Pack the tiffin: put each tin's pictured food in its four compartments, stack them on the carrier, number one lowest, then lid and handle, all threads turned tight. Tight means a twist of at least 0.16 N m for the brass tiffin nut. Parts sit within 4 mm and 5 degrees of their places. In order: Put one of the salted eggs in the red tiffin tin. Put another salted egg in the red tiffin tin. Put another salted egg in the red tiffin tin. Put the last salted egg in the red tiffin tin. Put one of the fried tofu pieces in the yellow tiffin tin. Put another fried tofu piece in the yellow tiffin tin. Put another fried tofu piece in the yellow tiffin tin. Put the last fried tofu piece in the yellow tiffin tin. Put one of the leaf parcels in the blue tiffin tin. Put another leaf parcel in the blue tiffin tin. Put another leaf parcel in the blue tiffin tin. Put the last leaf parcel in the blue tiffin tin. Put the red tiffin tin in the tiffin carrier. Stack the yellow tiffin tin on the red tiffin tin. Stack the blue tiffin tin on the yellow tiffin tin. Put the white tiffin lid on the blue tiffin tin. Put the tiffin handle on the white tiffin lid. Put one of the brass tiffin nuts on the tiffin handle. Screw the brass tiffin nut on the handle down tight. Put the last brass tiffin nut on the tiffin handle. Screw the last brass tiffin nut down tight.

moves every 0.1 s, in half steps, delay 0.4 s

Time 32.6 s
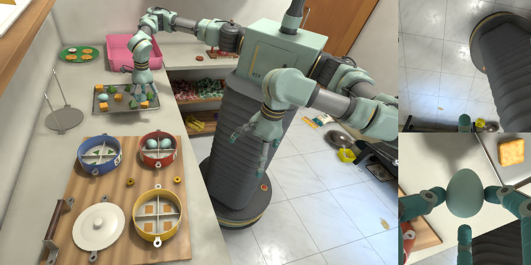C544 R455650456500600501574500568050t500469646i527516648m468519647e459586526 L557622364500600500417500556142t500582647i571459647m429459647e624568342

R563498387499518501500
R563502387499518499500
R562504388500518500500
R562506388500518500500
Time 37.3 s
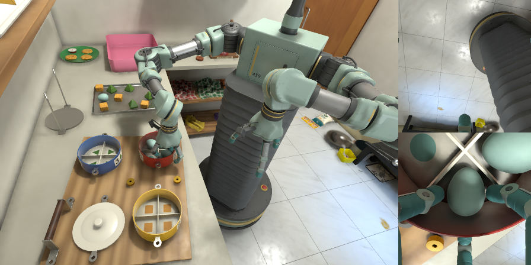C544 R488669393500600501593499538054t500467646i530518647m468519647e461603458 L557622364500600500417500556142t500582647i571459647m429459647e624568342

R479426536i500500499
R463442563500504500500
R450460584
R438476600500506500500
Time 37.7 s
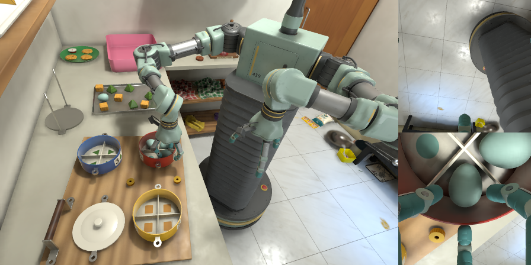C544 R488663394500600501593500538056t500465647i531518647m468519647e460600459 L557622364500600500417500556142t500582647i571459647m429459647e624568342

R434482607500506500500
R434486610500506500500
R435488609501506501500
R435490609501506501500
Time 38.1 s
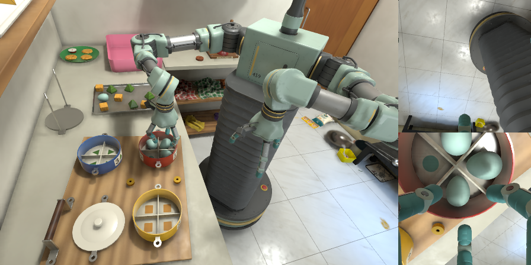C544 R482652403500600500593500536056t500465647i530518646m468519647e456593469 L557622364500600500417500556142t500582647i571459647m429459647e624568342

R435492609501506501500
R434496610500506500500
R434496610500506500500
R434498610500506500500
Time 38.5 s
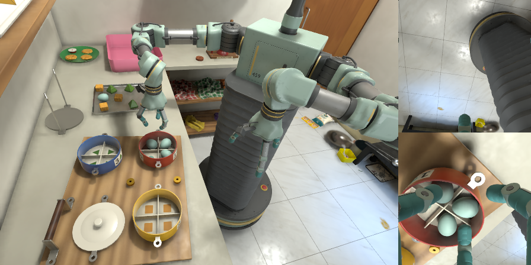C544 R469650423500600500594500533056t500465647i530518646m468519647e453590491 L557622364500600500417500556142t500582647i571459647m429459647e624568342

R435498609503506500500
R434498607501506501500
R434498607501506501500
R435498609500506500500
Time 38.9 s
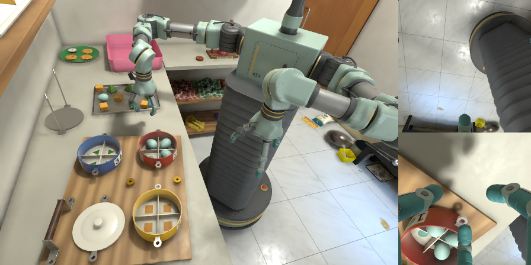C544 R456649445500600500596500529056t500465647i530518646m468519647e456587519 L557622364500600500417500556142t500582647i571459647m429459647e624568342

R435498609500506500500
R434500610500506500500
R434502610501506501500
R435506609501506501500
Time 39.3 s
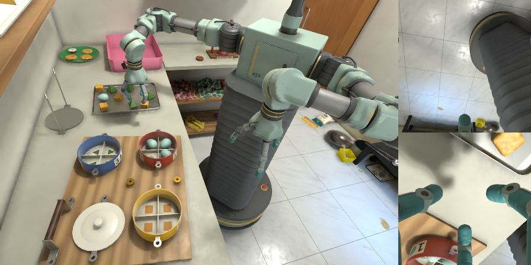C544 R445649463500600500597500526056t500465647i530518646m468519647e461585531 L557622364500600500417500556142t500582647i571459647m429459647e624568342

R435508609501506501500e522498534
R435508609500506500500e518500527
R435508606499506501500e512502519
R440506599e507500510
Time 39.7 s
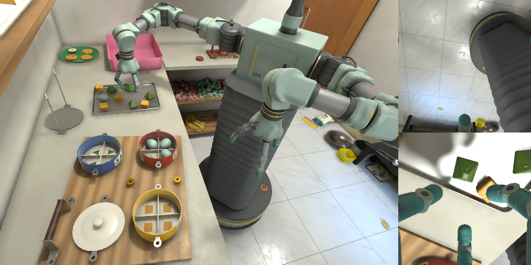C544 R431650485500600500598500522056t500465647i530518646m468519647e469582545 L557622364500600500417500556142t500582647i571459647m429459647e624568342

R448506588501504501500
R462504567501504501500
R475500546
R487498524
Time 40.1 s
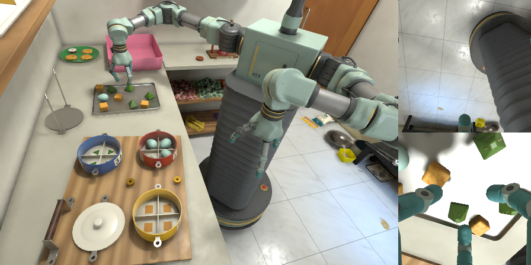C544 R420652503501600500598499518056t500465647i530518646m468519647e472582549 L557622364500600500417500556142t500582647i571459647m429459647e624568342

hold
hold
hold
hold
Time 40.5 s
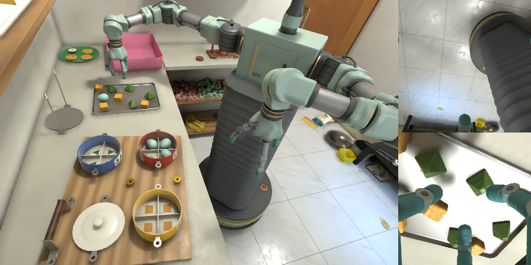C544 R411653517500600500599500516056t500465647i530518646m468519647e473582550 L557622364500600500417500556142t500582647i571459647m429459647e624568342

hold
R504498499
hold
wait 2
B501500501
